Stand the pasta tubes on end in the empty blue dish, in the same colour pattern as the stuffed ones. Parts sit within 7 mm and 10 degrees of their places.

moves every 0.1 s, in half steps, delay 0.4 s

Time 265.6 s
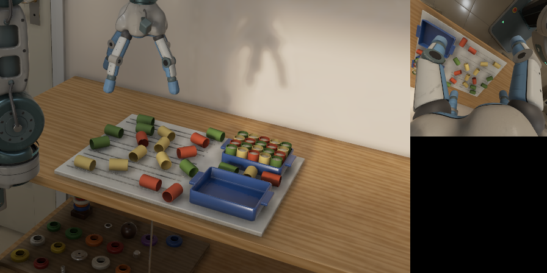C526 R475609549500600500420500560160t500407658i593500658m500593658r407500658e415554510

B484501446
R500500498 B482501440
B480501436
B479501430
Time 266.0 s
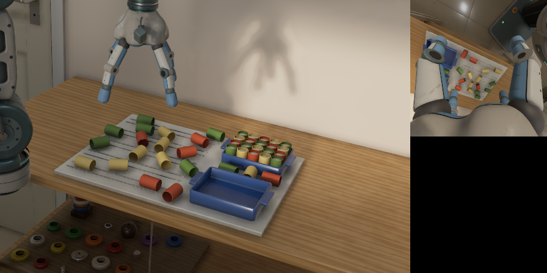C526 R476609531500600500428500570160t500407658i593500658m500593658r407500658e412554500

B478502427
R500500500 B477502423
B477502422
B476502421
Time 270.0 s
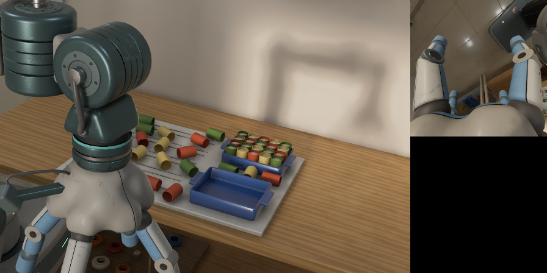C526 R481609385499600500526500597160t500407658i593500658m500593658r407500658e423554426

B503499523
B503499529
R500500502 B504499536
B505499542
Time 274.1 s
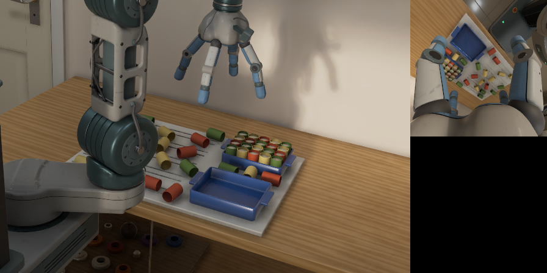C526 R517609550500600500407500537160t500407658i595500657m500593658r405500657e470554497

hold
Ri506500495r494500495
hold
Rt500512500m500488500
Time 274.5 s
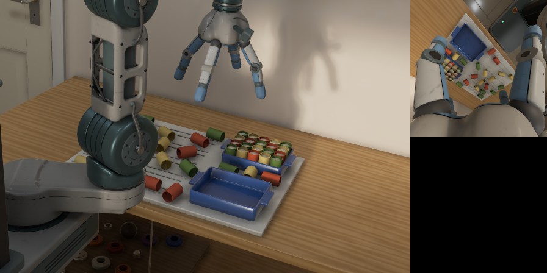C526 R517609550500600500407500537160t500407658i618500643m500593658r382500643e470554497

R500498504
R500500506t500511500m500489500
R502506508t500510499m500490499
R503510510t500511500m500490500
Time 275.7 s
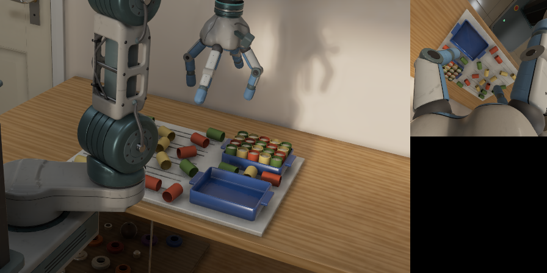C526 R518614554500600500407500537106t500439658i624500638m500564658r376500638e470554500

R503528518t500513500m500488500
R505526518500500498500t500513500m500487500
R505524518500500496500t500513500m500487500
R503524516500498494500t500512500m500487500
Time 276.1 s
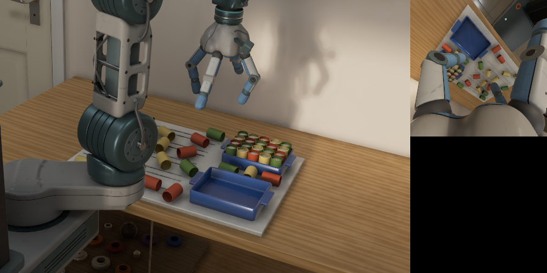C526 R519619558500600500407500537078t500454658i624500638m500551658r376500638e472554503

R503526514502498492500t500506500m500487500
R503528516501498490500t500502499m500497499
R503530518499500490500t500509497i499500501m500488496r501500501
R503532520499500488500t500502500i500500499m500495500r500500499
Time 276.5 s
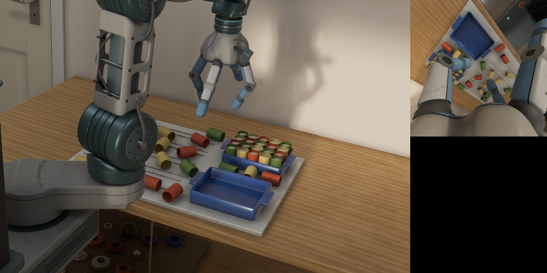C526 R520625561502600499407502536047t500470658i624500638m500536658r376500638e473554506

R503532520501498486500t500506498i499500501m500489497r501500501
R503530518501498486500t500510495i495500504m500482492r505500504
R503530518499498488500t500498501i501500499m500501501r499500499
R501532520499498488500m500506503
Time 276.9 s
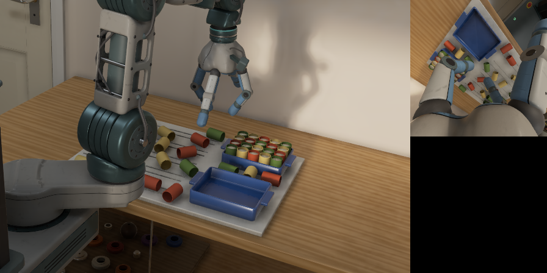C526 R521631565510600499407509536029t500477656i623500639m500525656r377500639e473554508

R501532518501498486500
R503530516501498486500
R503528516499498486500
R503528518499498486500
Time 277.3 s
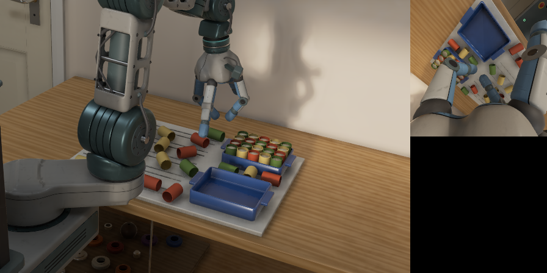C526 R522638569519598500408518534023t500478656i623500639m500520655r377500639e473554512

R503528516501498486500
R501528514501498486500
R501528514501498486500
R503528516501498486500
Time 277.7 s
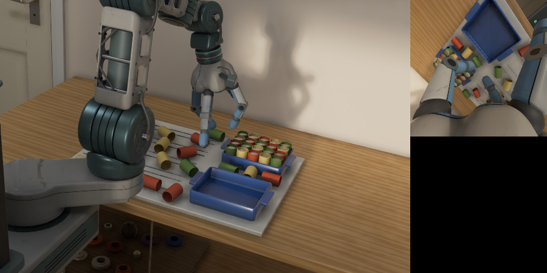C526 R523644573529596500410527533031t500475658i624500638m500525657r376500638e472554516

R503528516501498488500
R503526514501498488500
R503526514501498486500
R503526514499498486500
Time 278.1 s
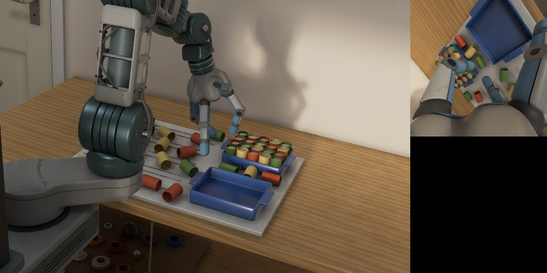C526 R523651576539592501412536532031t500475658i624500638m500525657r376500638e472555521

R503528512499498488500
R501526512501498488500
R501522512501498488500
R503520510501498490500
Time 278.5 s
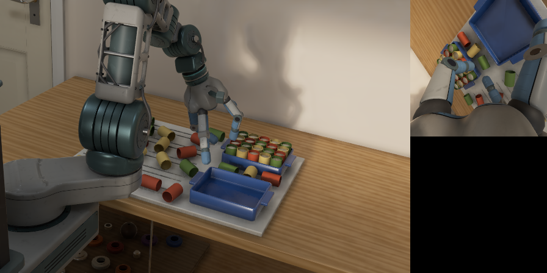C526 R524656579547588502416544531031t500475658i624500638m500525657r376500638e471556527

R502520508502498492500
R502518508502498492500
R500516508500498492500
R500516506500500494500
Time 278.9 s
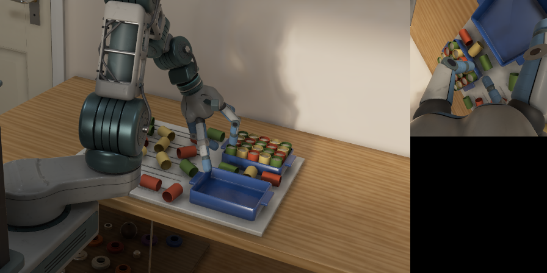C526 R525661582554584503419551530031t500475658i624500638m500525657r376500638e471558534

R502514504500500496500
R502512502
R502508502
R502508502
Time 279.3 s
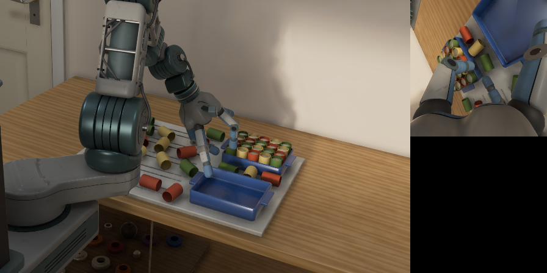C526 R525665583559581504422555530031t500475658i624500638m500525657r376500638e470560539

R502506502
R500504502
hold
R500500500
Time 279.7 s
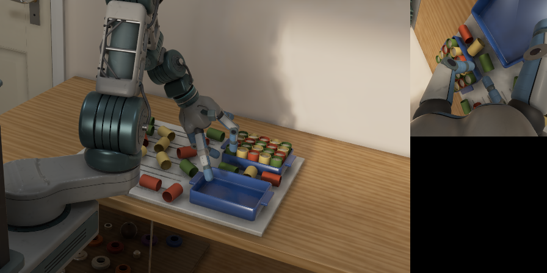C526 R526667584559580504422556529031t500475658i624500638m500525657r376500638e470561542

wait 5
R500514498
R500528498
R502530498
R504526496
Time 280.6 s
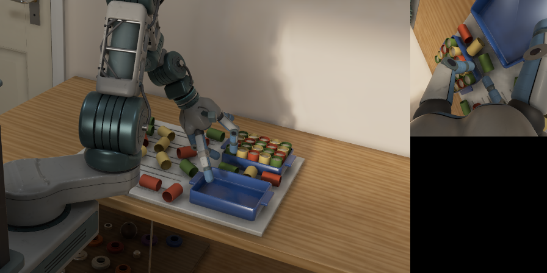C526 R526668584559580504422556529031t500475658i624500638m500525657r376500638e470561542

R508516494
R512508493
R514502491
R514500491t500505500m500495500
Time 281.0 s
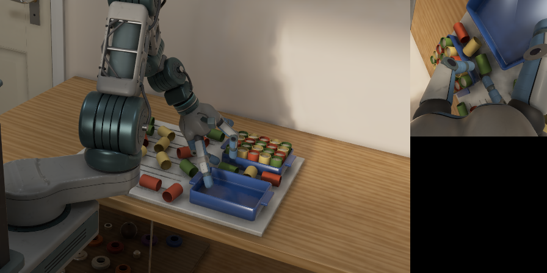C526 R526673584559580504422556529031t500475658i624500638m500525657r376500638e471563546

R507498490
R499496490t500505500m500495500
R495496490t500505500m500495500
R495496490t500505500m500495500
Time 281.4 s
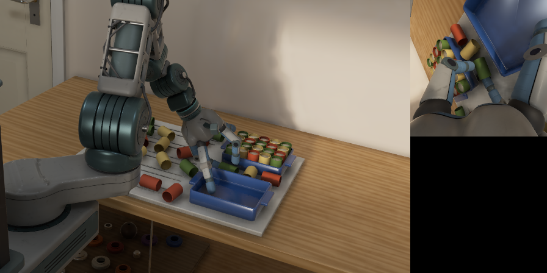C526 R529675582559580504422556529031t500475658i624500638m500525657r376500638e473564546

R497496490t500505500m500495500
R497496490t500505500m500495500
R498496494t500505500m500495500
Rt500505500m500495500
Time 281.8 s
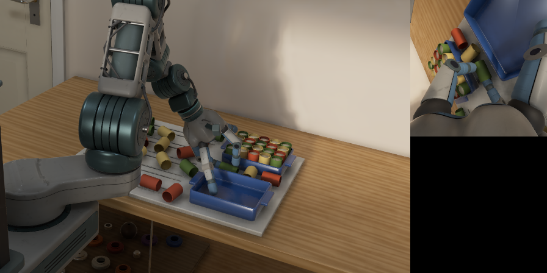C526 R529674580559580504422556529018t500482658i624500638m500519658r376500638e473563544

R500496500t500506500m500495500
R500494500t500502499i499500501m500497499r501500501
R500494500t500502498i497500503m500496497r503500503
R500492502t500504498i496500504m500494497r504500504
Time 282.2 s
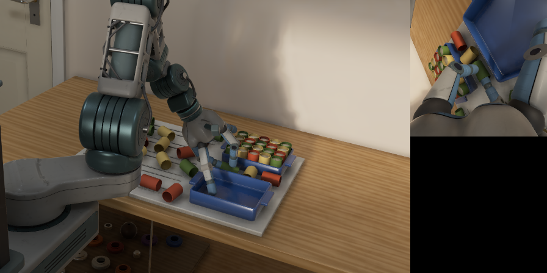C526 R528673578559580504422556529007t500487658i624500638m500514658r376500638e473562543

R500482502i495500505r505500505
R500472500m500497499
R500466498502502502500i499500501m500497499r501500501
R498466496502504508500
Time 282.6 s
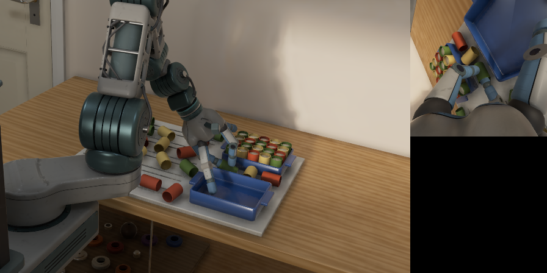C526 R528672578559580504422556529001t500490657i623500639m500511657r377500639e472562542

R499470490503510516500
R499474486503514524500
R497478482506516530500
R497480480508518532500
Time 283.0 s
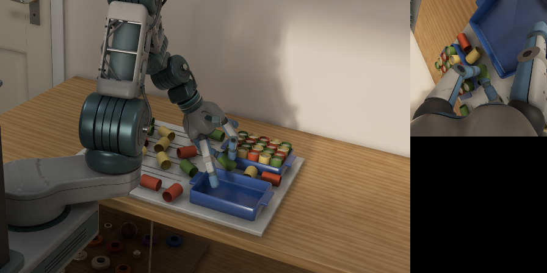C526 R528666578558581504422555530000t500492657i619500643m500510657r381500643e472558535

R497482478510520532500
R497486478512520531500
R497488478514518531500
R497490476514518531500e522500457
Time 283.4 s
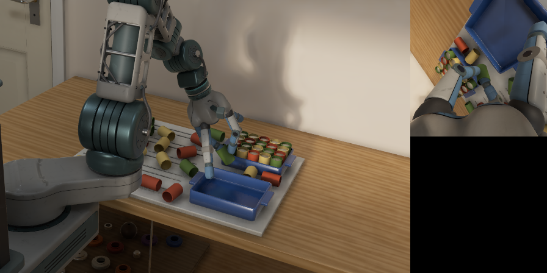C526 R527661575543590502417539541000t500492657i619500642m500510657r381500642e474556525

R497492476514518531500
R497496476516518529500
R495498478518518527500
R495498478517516525500
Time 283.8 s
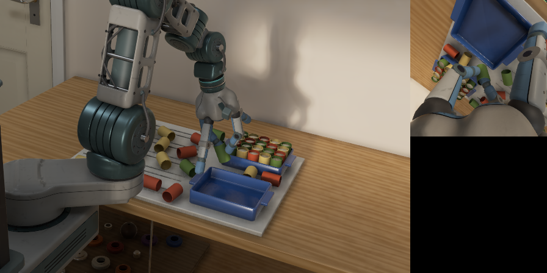C526 R526658570522597506418515555000t500492657i619500642m500510657r381500642e478555516

R497502482513512519500
R499504490509508514500
R500504496
hold
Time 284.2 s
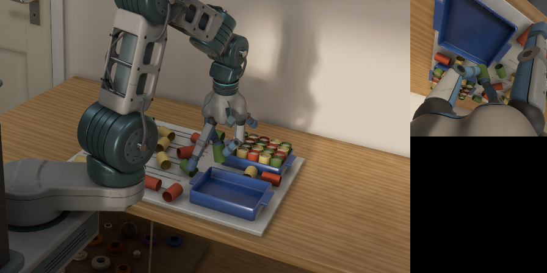C526 R524657566503599515425492566000t500492657i619500642m500510657r381500642e481556509

hold
hold
hold
hold
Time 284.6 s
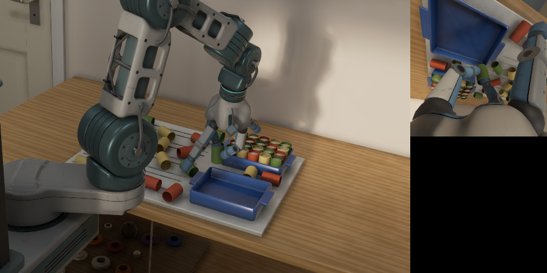C526 R524658564496598521430483569000t500492657i619500642m500510657r381500642e483556507

hold
R498500500500506502500
R498500500498514504500
R498502500498522506500
R500504500498524508500
R500506498500522508500
R500508500500516506500
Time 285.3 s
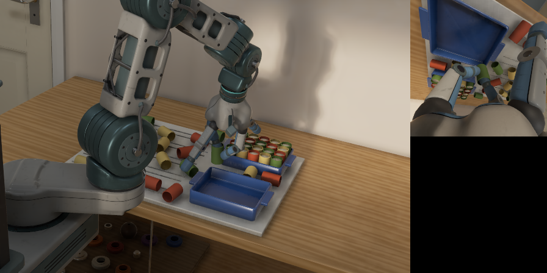C526 R524658564496598521432482571000t500492657i619500642m500510657r381500642e483556507

R498512500
R498516502500502500500
R498522500
R500528500
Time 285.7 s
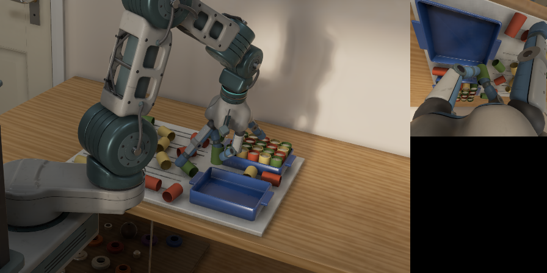C526 R523659564494598521446479581000t500492657i619500642m500510657r381500642e484556508

R500534500502500502500
R500534502504500504500
R498532504506500504500
R496530506506500504500
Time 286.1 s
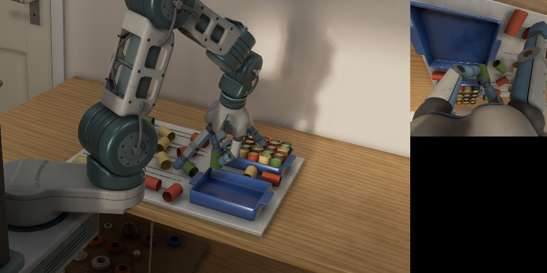C526 R523663564494598521447479582000t500492657i619500642m500510657r381500642e486557510

R496524504504500502500
R498518502504500502500t500502499m500498499
R500508500t500501500m500499500
R502502498t500499500m500501500
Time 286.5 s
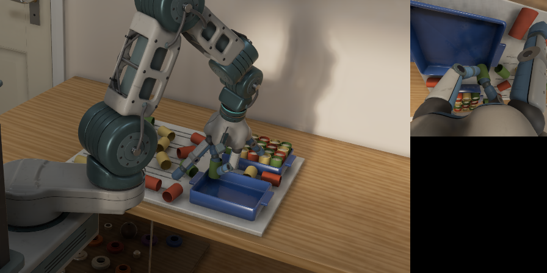C526 R523670565491597524448475582000t500492657i619500642m500510657r381500642e491559513

R502498496506500504500t500496500m500503500
R504494496512500507500t500495500m500504500
R504494496510500505500
Rt500497500i502500498m500502500r498500498
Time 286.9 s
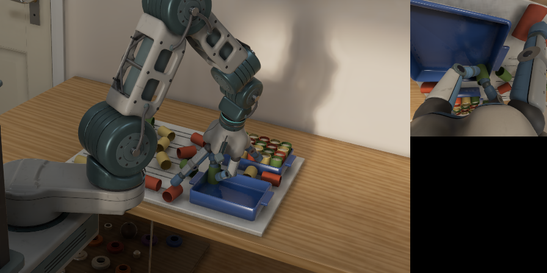C526 R523673565490596526448473581000t500492658i619500642m500510658r381500642e492560513

Ri503500497r497500497
Ri504500497r496500497
R500498500i503500497r497500497
R500490500
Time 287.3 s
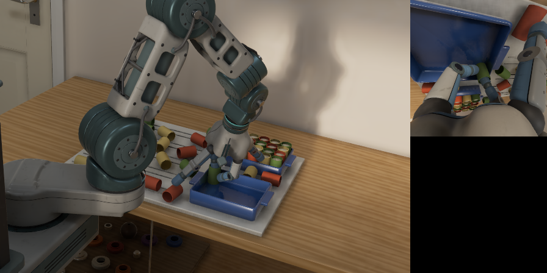C526 R523672564487594532449466579008t500487658i619500642m500514658r381500642e494560510

R498480500
R494470500500498500500i501500499r499500499
R486464503496496498500t500494500m500506500
R470468508490492495500t500489500m500511500
